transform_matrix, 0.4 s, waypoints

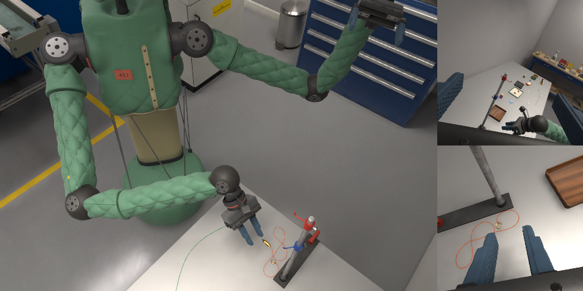R 808 294 958, 59 32 -74, 48 -88 1, 32. L 537 652 1437, 85 -52 -7, -50 -85 17, 110. Camera 1182 109 1925, -61 13 -79, 21 98 -1
right matrix: 0.647 0.478 0.595 0.808 0.358 -0.878 0.317 0.294 0.674 0.008 -0.739 0.958; gripper: 0.032
left matrix: 0.150 -0.504 0.851 0.537 0.110 -0.847 -0.521 0.652 0.983 0.172 -0.071 1.437; gripper: 0.110

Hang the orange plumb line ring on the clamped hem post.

right matrix: 0.724 0.439 0.532 0.821 0.356 -0.899 0.257 0.345 0.591 0.004 -0.807 0.889
left matrix: 0.148 -0.505 0.851 0.537 0.110 -0.846 -0.521 0.652 0.983 0.171 -0.070 1.437
